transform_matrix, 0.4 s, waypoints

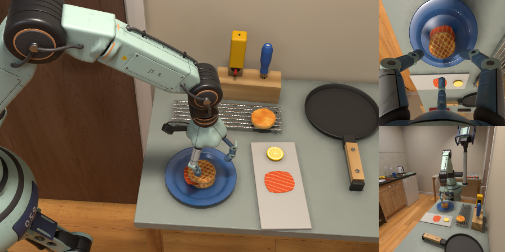R 513 129 99, 7 1 -100, 40 92 4, 81, tips 0 -49 146, 42 24 146, -42 24 147. Base. Camera 560 -564 1039, -9 64 -76, 99 14 0
matrix: -0.913 0.401 0.071 0.513 0.403 0.915 0.010 0.129 -0.061 0.038 -0.997 0.099; gripper: 0.081; thumb: 0.000 -0.049 0.146; index: 0.042 0.024 0.146; middle: -0.042 0.024 0.147
base: 0.000 0.000 0.000

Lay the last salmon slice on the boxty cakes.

matrix: -0.454 0.805 0.382 0.579 0.883 0.465 0.069 0.131 -0.122 0.368 -0.922 0.101; gripper: 0.070; thumb: 0.000 -0.044 0.146; index: 0.036 0.020 0.146; middle: -0.036 0.021 0.147
